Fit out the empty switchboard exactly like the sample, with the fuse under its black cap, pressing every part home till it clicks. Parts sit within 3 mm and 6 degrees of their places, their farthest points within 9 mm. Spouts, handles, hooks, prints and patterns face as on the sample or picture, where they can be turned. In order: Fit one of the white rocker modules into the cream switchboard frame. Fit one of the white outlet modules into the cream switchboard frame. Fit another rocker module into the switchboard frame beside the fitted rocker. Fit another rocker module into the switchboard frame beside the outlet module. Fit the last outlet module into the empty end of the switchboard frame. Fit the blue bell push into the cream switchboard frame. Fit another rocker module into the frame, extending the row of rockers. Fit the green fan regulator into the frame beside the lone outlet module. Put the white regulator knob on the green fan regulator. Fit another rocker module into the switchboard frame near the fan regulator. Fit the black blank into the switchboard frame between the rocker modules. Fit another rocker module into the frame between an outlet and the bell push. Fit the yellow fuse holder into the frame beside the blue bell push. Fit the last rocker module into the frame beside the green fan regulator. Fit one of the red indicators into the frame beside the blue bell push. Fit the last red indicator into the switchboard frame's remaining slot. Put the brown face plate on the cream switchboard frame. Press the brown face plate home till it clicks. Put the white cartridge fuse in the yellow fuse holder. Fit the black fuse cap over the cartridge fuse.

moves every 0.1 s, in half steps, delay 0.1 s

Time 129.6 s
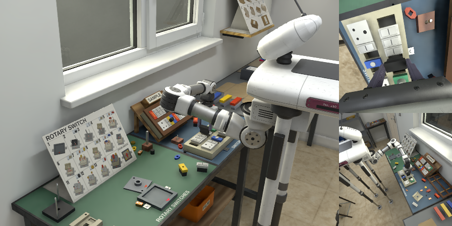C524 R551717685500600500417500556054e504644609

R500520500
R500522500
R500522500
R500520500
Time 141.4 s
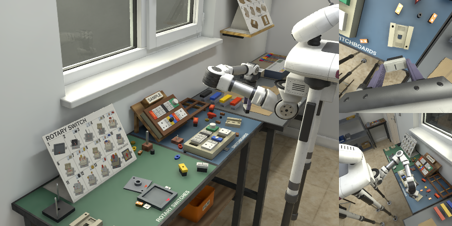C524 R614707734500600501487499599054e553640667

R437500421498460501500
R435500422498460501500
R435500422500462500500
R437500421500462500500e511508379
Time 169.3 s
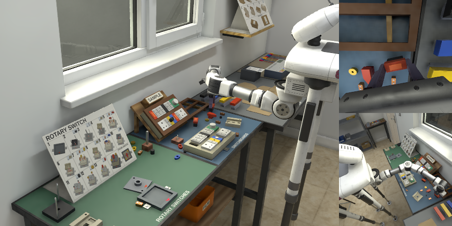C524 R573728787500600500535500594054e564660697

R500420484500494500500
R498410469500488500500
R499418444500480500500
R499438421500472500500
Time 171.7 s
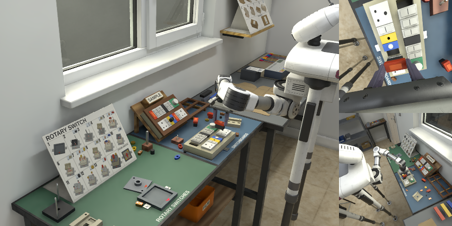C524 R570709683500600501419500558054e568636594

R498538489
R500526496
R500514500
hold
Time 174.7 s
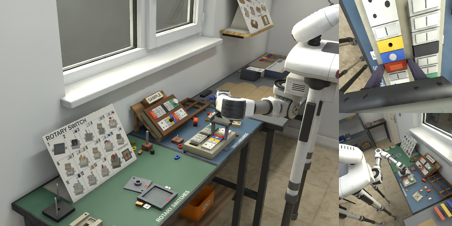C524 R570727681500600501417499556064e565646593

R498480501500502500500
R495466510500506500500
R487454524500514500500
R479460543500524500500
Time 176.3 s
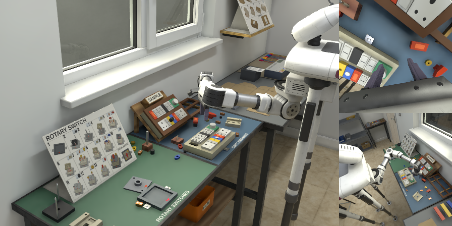C524 R552716720500600500482500598063e550647629

R474506558500534500500
R478508548501528502500
R480510537501522502500
R484516531500518500500
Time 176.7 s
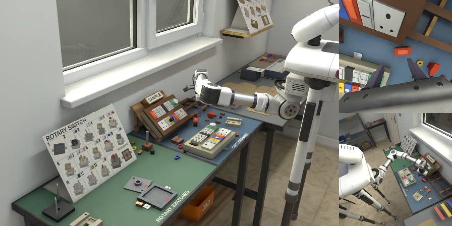C524 R547717731501600500504500600063e548650641

R487524529500516500500
R492526519501510502500
R497522507
R499514498
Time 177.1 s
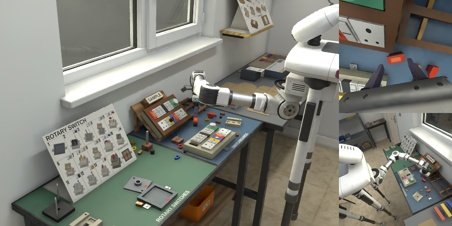C524 R544722737500600500518500598063e548653647

hold
hold
hold
R500508500
R501516502
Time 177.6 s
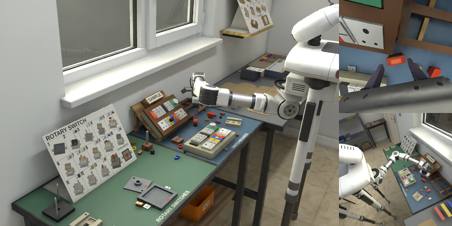C524 R543723737500600500518500598063e547654647

R501526502
R500530500
R500528500
R500520500
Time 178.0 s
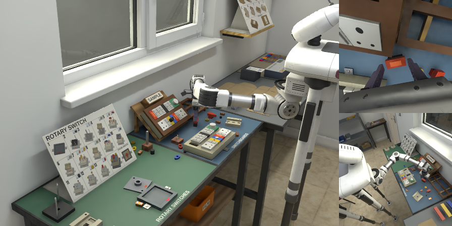C524 R544727737500600500518500598063e547656647

R500510500
R500504500
hold
R500500500499500498460
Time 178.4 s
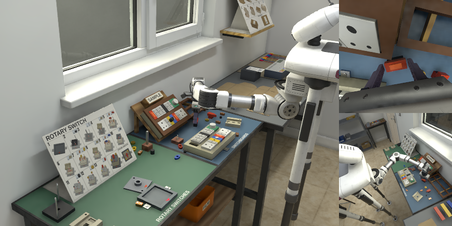C524 R544731737500600500518500598063e547658647

R500500500499500498460
R500500500500500500460
R500500500500500500460
R500500500500500500490
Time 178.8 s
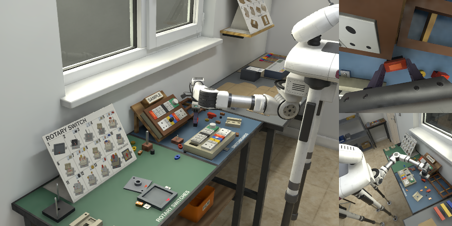C524 R544731737500600500518500598054e547658647

R500500500500500500490
R500494500500500500490
R500484500
R504474495
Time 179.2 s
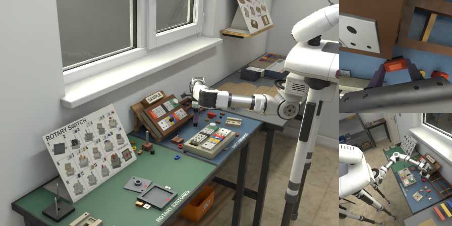C524 R544730737500600500518500598054e547658647

R510464485
R517462471
R525464457
R525456452500498500500
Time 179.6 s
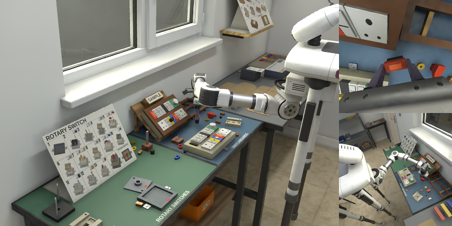C524 R546723733500600500518500598054e547654644

R515436456500494500500
R503432454500484500500
R493448441499472498500
R486470429499464498500
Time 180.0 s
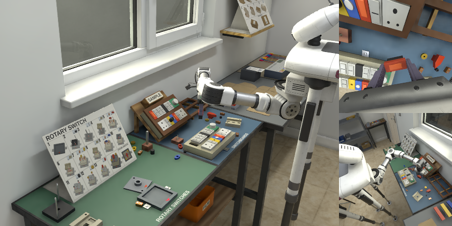C524 R549711723500600501509500600054e549646633

R484484426500462500500
R484494426500462500500
R484496426500462500500
R484498426500460500500
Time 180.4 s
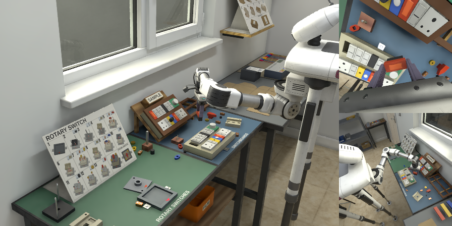C524 R545708707500600501482499598054e553643618

R485500425500462500500
R485502425499462498500
R484500426499462498500
R484500426500462500500
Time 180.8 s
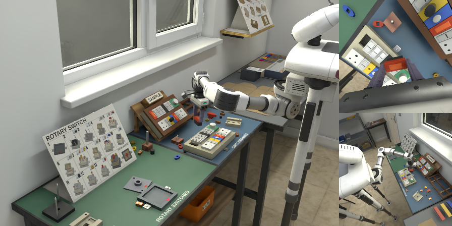C524 R541708691500600501455499589054e560641604

R485502425500462500500
R486504427500462500500
R487506431498464501500
R487508440497468499500
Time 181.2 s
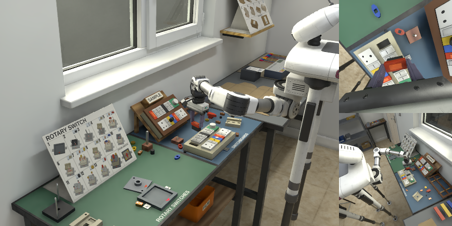C524 R538708678500600501434499575054e568640591

R489512451499474498500
R490518460500480500500
R493528465500484500500
R495532475500488500500
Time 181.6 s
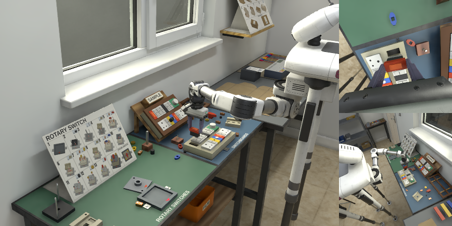C524 R536711666500600500420500560054e574641584

R498528489
R501520497
hold
hold
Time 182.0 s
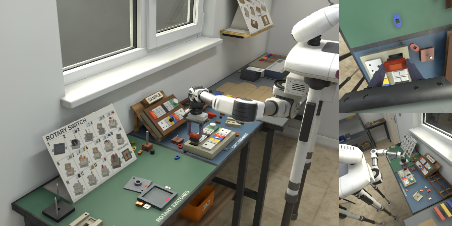C524 R535716663500600500417500556054e575643582

hold
R498506501
R498512501
R498518501
R498520501
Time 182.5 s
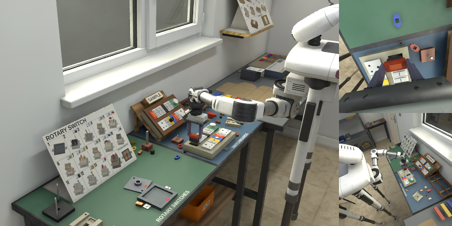C524 R535718664500600500417500556054e574644582

R500520500
R500520500
R500522500
R500522500
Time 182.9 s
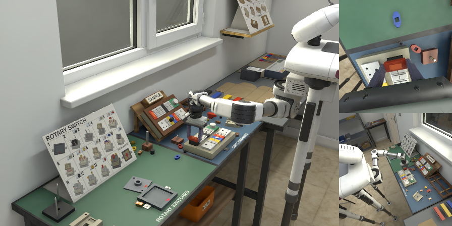C524 R535722664500600501418500557054e573646583

R500520500
R500526500
R500530500
R500530500
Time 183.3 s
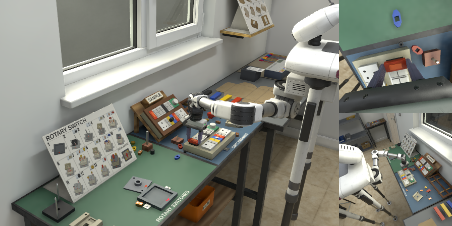C524 R535725664500600501417500557054e573648583

R500538500
R500544500
R500538500
hold
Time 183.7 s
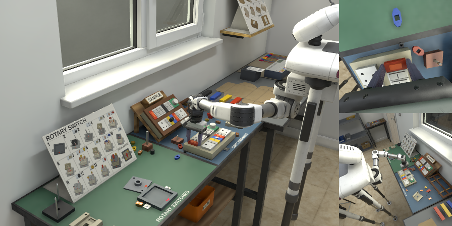C524 R535727664499600501417499556054e572649583

hold
R500516500
R500504500500500500510
R500502500500500500509
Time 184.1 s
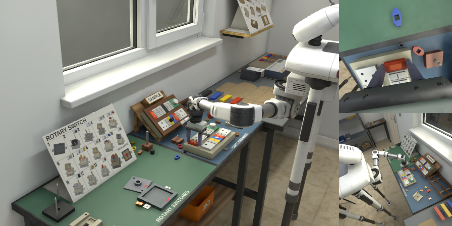C524 R535727664500600501418499557054e573649583

R500500500
hold
R500498500
R500490500
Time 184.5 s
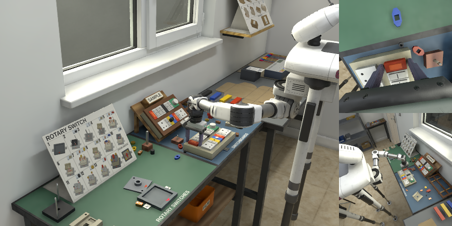C524 R535727664500600501418499557063e573649583

R501478502500500500463
R503458505
R508438516
R522420545
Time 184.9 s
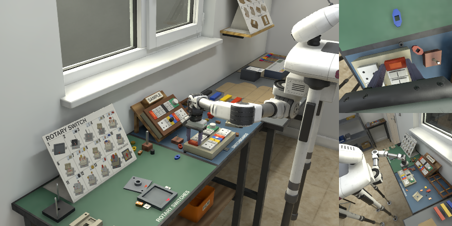C524 R535725664500600500417500556054e573647583

R536428576
R544462597
R544486600503500501500
R545494602
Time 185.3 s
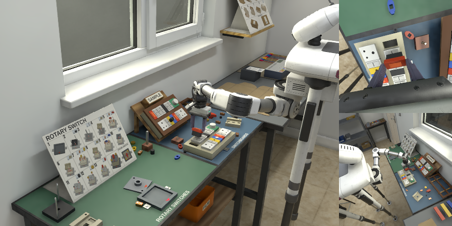C524 R541712677500600500417499556054e569640591

R541498604
R533500606
R527502607
R523500608501500502500
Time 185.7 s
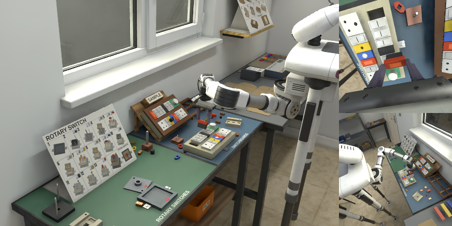C524 R550711698499600501417499556053e558638608

R516500609
R508500610
R500500612503500501500
R491500610504500502500
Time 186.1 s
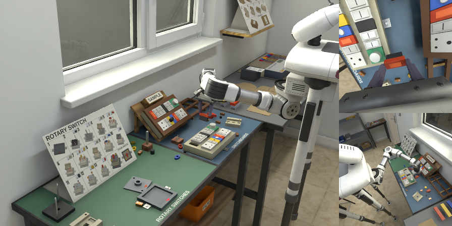C524 R554711721499600501417498556053e551639631

R484500610
R477498609
R470498606501500502500
R464500603
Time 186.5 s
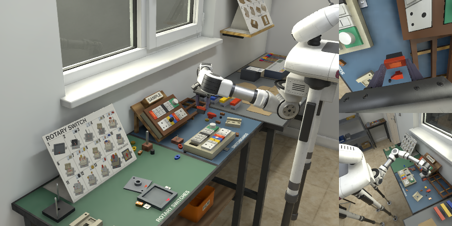C524 R551711745498600502417497556053e550642653

R458500602502500503500
R452502599
R450504595
R455508581
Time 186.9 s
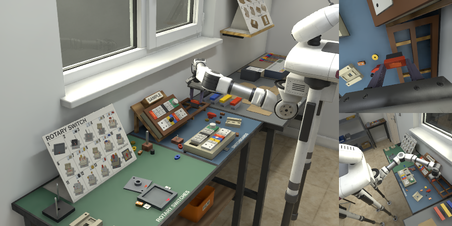C524 R545711764497600502417496556053e554646675

R463512567
R470520551
R476528538
R484530519
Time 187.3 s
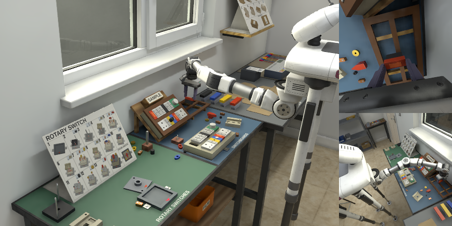C524 R536714782497600502417496556053e562652693

R492524507501500502500
R497514499
R499504498
hold
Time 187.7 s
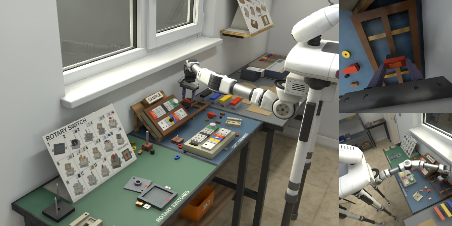C524 R534719785496600503417495556053e564655696

hold
R500512500
R500530500
R501548502
R501556502
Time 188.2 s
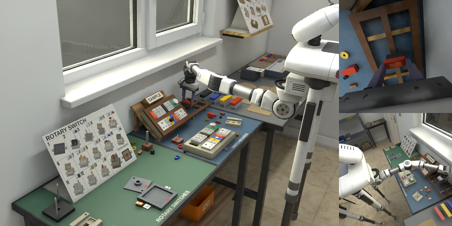C524 R534722784496600503417495556053e564657696

R503570501
R503578501
R504566502499500498490
R501562502499500498490
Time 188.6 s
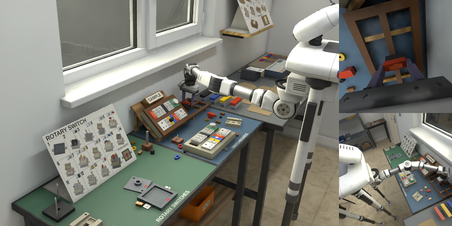C524 R534724784495600504417494556055e564659697

R496508505499500498490
hold
hold
hold
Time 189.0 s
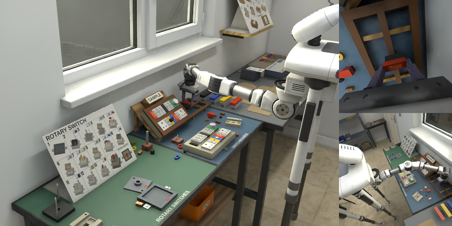C524 R534725786496600503417495556054e564659697

hold
R499498498
R500486496
R504472484
